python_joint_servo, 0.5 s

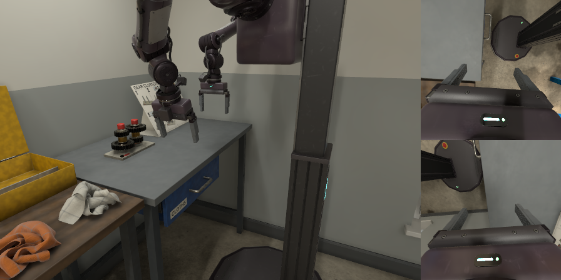R joints 89 42 -113 125 -71 -14 81, 327 -142 984, -1 0 -100, 100 0 -1, 110. L joints 73 91 -105 137 -55 -10 38, 258 244 986, 0 -29 -96, -100 0 0, 109. Torso joints 874. Base. Camera -185 893 1237, 43 -84 -32, -89 -45 -1
right.servo_j([1.547, 0.736, -1.966, 2.190, -1.238, -0.247, 1.411])
right.gripper.move(0.110)
left.servo_j([1.282, 1.591, -1.841, 2.392, -0.966, -0.167, 0.658])
left.gripper.move(0.109)
torso.move(0.874)
base.move(0.000, 0.000, 0.000)

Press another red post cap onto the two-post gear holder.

right.servo_j([1.547, 0.737, -1.966, 2.194, -1.239, -0.248, 1.414])
left.servo_j([1.281, 1.595, -1.841, 2.395, -0.966, -0.168, 0.657])
